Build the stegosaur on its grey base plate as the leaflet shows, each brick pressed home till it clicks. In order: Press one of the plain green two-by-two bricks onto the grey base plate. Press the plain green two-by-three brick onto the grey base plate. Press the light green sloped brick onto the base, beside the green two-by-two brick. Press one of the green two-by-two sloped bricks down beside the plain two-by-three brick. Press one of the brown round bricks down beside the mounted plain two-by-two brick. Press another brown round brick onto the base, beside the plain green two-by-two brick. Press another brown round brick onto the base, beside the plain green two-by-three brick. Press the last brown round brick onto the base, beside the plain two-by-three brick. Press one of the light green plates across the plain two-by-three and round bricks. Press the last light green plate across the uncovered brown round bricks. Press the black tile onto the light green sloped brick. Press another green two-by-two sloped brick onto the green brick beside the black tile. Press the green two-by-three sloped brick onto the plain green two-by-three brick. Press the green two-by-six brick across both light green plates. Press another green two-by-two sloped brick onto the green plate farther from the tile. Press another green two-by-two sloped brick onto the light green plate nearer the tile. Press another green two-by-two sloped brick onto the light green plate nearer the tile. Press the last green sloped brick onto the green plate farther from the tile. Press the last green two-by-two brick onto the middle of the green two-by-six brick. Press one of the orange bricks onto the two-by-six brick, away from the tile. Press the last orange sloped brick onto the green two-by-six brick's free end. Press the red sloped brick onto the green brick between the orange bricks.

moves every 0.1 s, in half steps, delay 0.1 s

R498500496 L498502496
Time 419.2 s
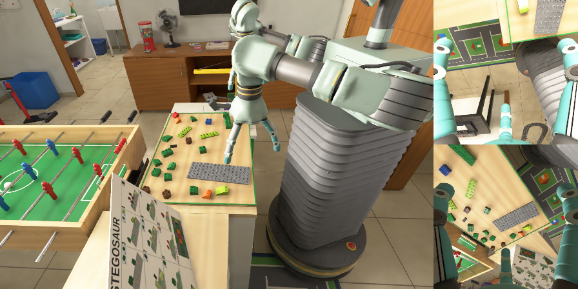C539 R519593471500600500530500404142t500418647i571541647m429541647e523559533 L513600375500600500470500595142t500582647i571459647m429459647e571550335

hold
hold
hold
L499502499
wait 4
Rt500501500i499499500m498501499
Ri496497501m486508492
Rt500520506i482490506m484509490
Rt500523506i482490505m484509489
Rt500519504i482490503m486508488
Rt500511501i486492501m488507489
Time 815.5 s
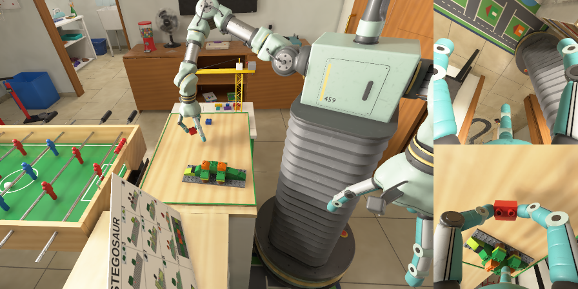C539 R465648460500600501600500510092t500475647i521512646m402557626e484541501 L564591305500600500416500555142t500582647i571459647m429459647e631542311

R567484359500432500500
R556488374499442499500e464568474
R544490395497454500500e471550470
R534490414497462500500e476520461
R533490421499464501500e478474436
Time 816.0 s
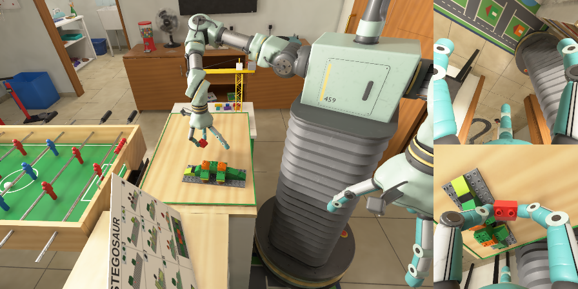C539 R478644435500600500586499551092t500475647i521512646m402557626e475554493 L564591305500600500416500555142t500582647i571459647m429459647e631542312

R539490415500460500500e479450409
R544496410500458500500e481448394
R540508417500460500500e485468408
R529522437499468499500
R516532463499478499500
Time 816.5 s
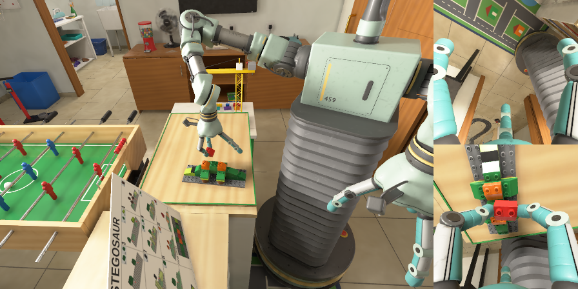C539 R486643420500600501570500572092t500475647i521512646m402557626e471545472 L564591305500600500416500555142t500582647i571459647m429459647e631542311

R505532483
R503522494
R500512497
hold
hold
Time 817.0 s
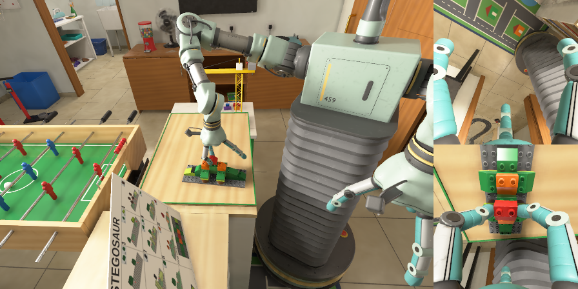C539 R488648415500600500562500578092t500475647i521512646m402557626e469547465 L564591305500600500416500555142t500582647i571459647m429459647e631542311

hold
hold
hold
R497504497
hold
R497504497
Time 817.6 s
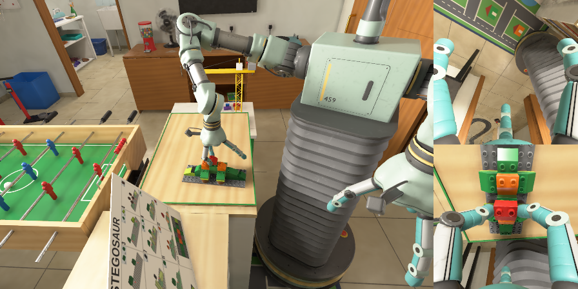C539 R487648415500600500562500578092t500475647i521512646m402557626e469547465 L564591305500600500416500554142t500582647i571459647m429459647e631542311

hold
hold
R501502501496500502500
R504502501492500503500
R504506501492500503500
R503510500
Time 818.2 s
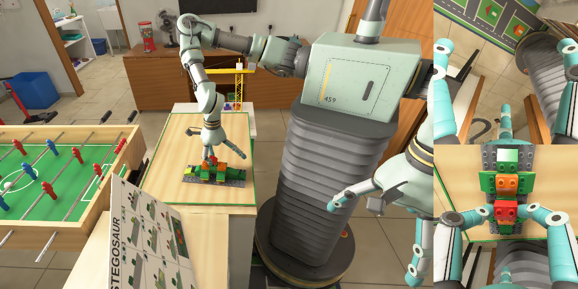C539 R488648416499600496562503578092t500475647i521512646m402557626e469548468 L564591305500600500416500555142t500582647i571459647m429459647e631542311

R501514499
R500514497
R500512494
R498510496
hold
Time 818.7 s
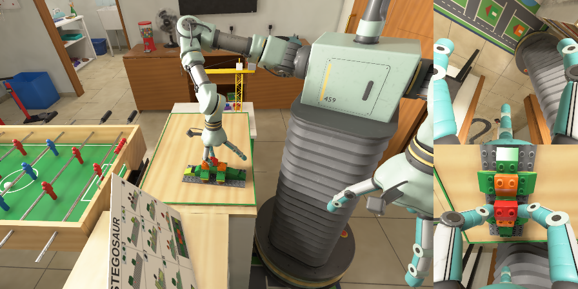C539 R488650416499600496562504578092t500475647i521512646m402557626e469549468 L564591305500600500416500555142t500582647i571459647m429459647e631542311

R500508497
R500508497
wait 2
Rt500490500i509505500
Rt500485499i509505499
Rt500486499i509505499
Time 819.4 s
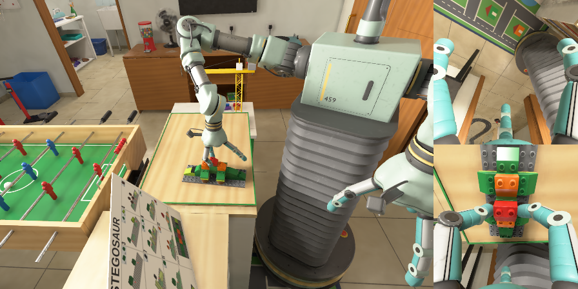C539 R488651416499600496562504578102t500467647i526515645m402557626e469550467 L564591305500600500416500555142t500582647i571459647m429459647e631542311

Rt500494499i506504500
Rt500502500i501501501
R500502497t500505501i499500502
hold
hold
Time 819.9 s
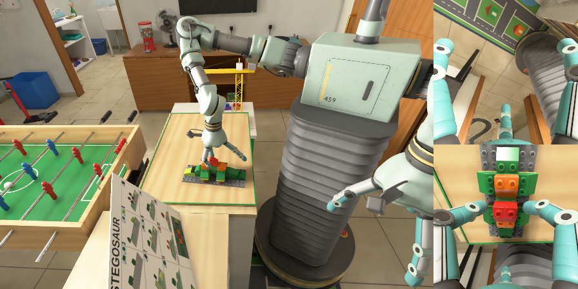C539 R488651416499600496562504578107t500464646i530518646m402557626e469550467 L564591305500600500416500555142t500582647i571459647m429459647e631542311

Rt500501500
Rt500501500
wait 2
R500490497
R498478496
R498468496503500500500
R496466496506500500500
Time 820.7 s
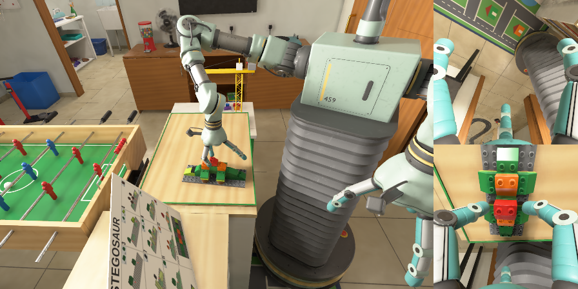C539 R488649416499600496562504578105t500466647i530517647m402557626e469549468 L564591305500600500416500555142t500582647i571459647m429459647e631542311

R491474497507500498500
R487484496508500497500
hold
R493500496
hold
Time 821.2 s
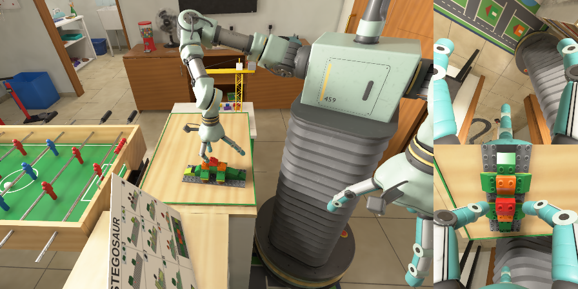C539 R486644416500600500562500578105t500466647i530517647m402557626e470545468 L564591305500600500416500555142t500582647i571459647m429459647e631542311

hold
hold
Rt500511502i493496502
Rt500508504
Rt500510502i493496502
Rt500515498i493496501
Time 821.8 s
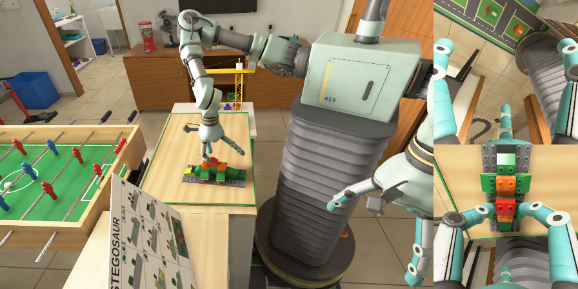C539 R486644416500600500562500578096t500474650i525514648m402557626e470545468 L564591305500600500416500555142t500582647i571459647m429459647e631542311

Rt500517497i492495501
Ri491494499
Ri489494498
Ri490494497
hold
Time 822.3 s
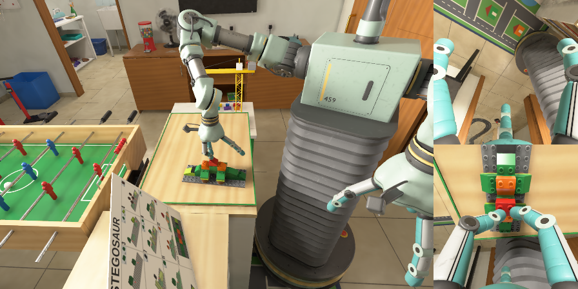C539 R486644416500600500562500578074t500492647i512507648m402557626e470545468 L564591305500600500416500555142t500582647i571459647m429459647e631542311

hold
R498508496
R498514496
R500522497
R501526499
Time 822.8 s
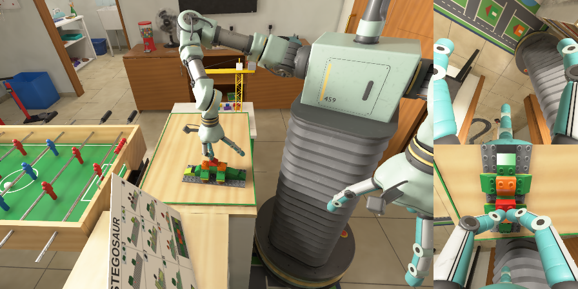C539 R486646416500600500562500578071t500492647i508504647m402557626e470546467 L564591305500600500416500555142t500582647i571459647m429459647e631542311

R503530500
R503536503t500500499
R504534504
Rt500496502i501499501
Rt500494504i502499502
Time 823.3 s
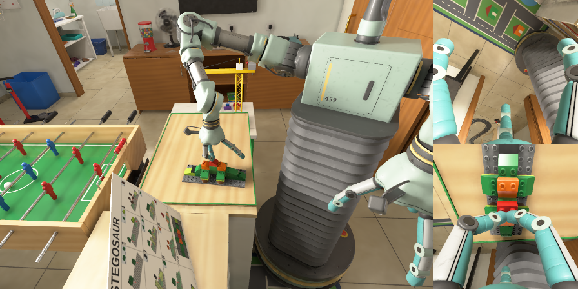C539 R486647416499600499562502578068t500494644i506504645m402557626e469547466 L565591305500600500416500555142t500582647i571459647m429459647e631542311

R506530505t500493506i503498503
Rt500494506i503497503
R504530504
R502526504t500498501i501500500
R499522504
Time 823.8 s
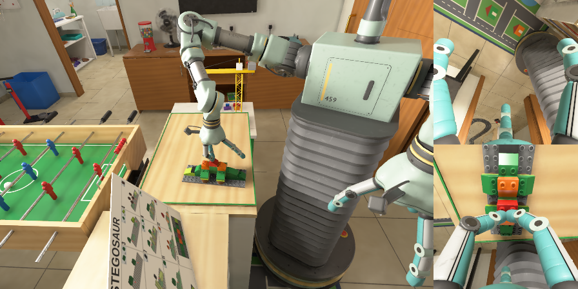C539 R486647416498600499562502578068t500494646i506504647m402557626e469546466 L565591305500600500416500555142t500582647i571459647m429459647e631542311

R497512503t500497499
R496500502
R496488502t500497501
R497478500t500499502
R499480499i501500500
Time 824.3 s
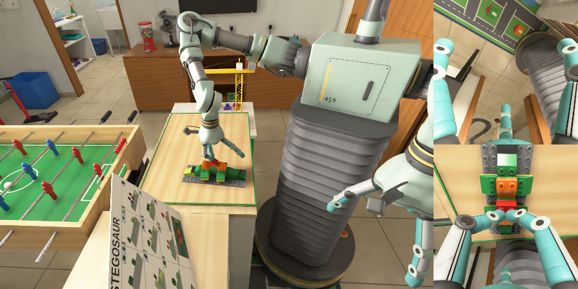C539 R486645416500600500562500578071t500491646i507504647m402557626e470545468 L564591305500600500416500555142t500582647i571459647m429459647e631542312

R500488497t500501501
hold
Rt500501500
hold
hold
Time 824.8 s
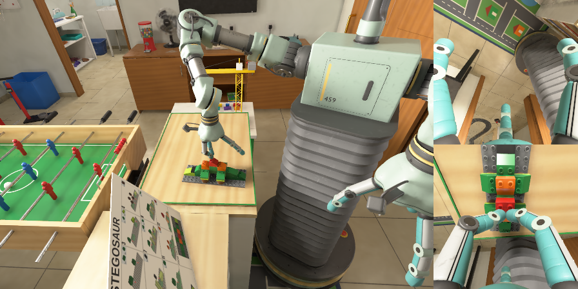C539 R486643416500600500562500578071t500492647i508505647m402557626e470544468 L564591305500600500416500555142t500582647i571459647m429459647e631542311

Rt500491498i507504499
hold
Rt500489499i507504499
Rt500484501i508505500
Rt500484502i509505501
Ri510506501
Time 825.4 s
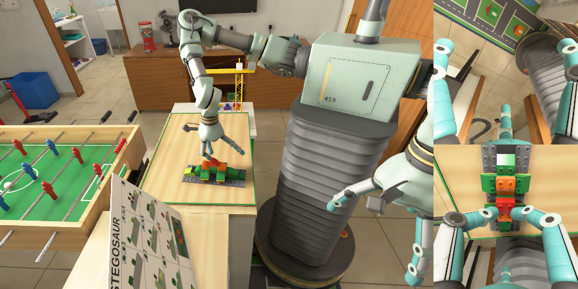C539 R486643416500600500562500578090t500474646i517510646m402557626e470544468 L564591305500600500416500555142t500582647i571459647m429459647e631542311

Ri511506501
Rt500498500
hold
hold
R500484497
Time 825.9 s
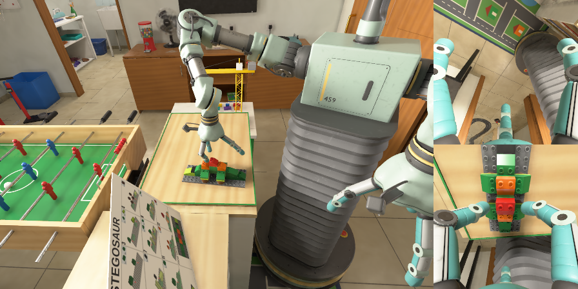C539 R486643416500600500562500578104t500466647i529517647m402557626e470544468 L564591305500600500416500555142t500582647i571459647m429459647e631542311

R500462500
R499432513
R499414527
R497416544e534492612
R497428555e537506621
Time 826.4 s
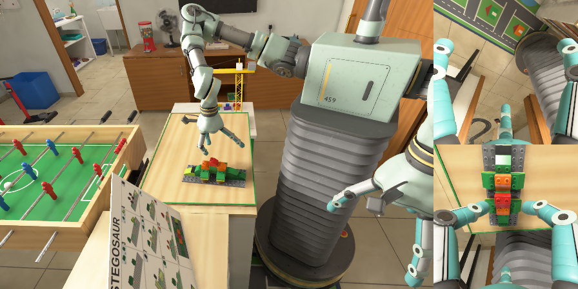C539 R486634419500600500563500578105t500466647i530517647m402557626e473540475 L564591305500600500416500555142t500582647i571459647m429459647e631542311

R499444565e547492613
R498458575e565458600
R498468584e580436592
R498478586e586436589
R500486582
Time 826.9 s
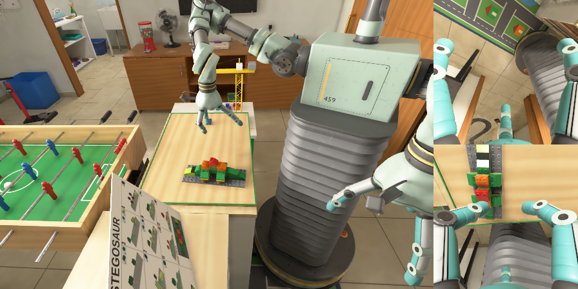C539 R485621434500600500562500578105t500466647i530517647m402557626e483535495 L564591305500600500416500555142t500582647i571459647m429459647e631542312

R498492567
R497498550
R498500526
hold
R499500499
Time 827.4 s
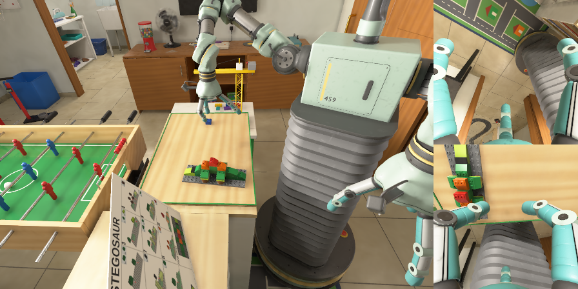C539 R485619449500600500563500578105t500466647i530517647m402557626e494528507 L564591305500600500416500555142t500582647i571459647m429459647e631542311

hold
hold
hold
hold
hold
R498500493
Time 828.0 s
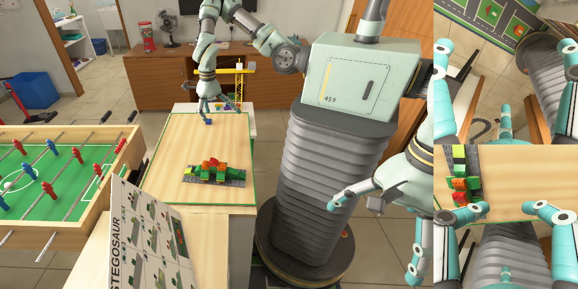C539 R485619449500600500563500578105t500466647i530517647m402557626e494528507 L564591305500600500416500555142t500582647i571459647m429459647e631542311

hold
hold
hold
R500502494
hold
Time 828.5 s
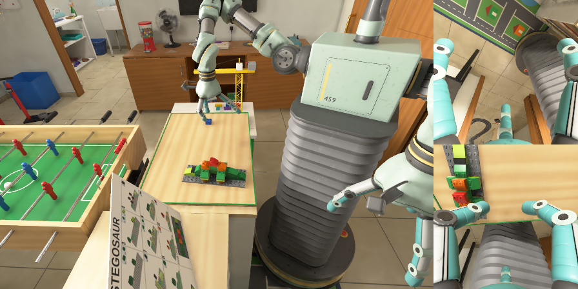C539 R485618449500600500563500578105t500466647i530517647m402557626e494528507 L564591305500600500416500555142t500582647i571459647m429459647e631542311

hold
hold
hold
hold
hold
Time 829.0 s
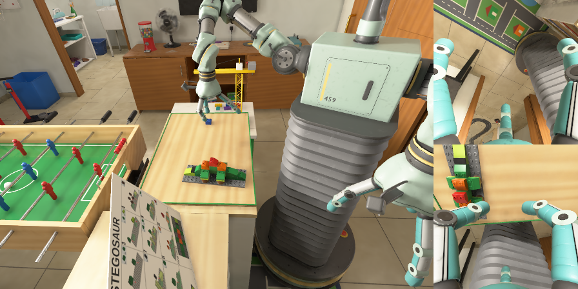C539 R485619449500600500563500578105t500466647i530517647m402557626e494528506 L564591305500600500416500555142t500582647i571459647m429459647e631542311

done
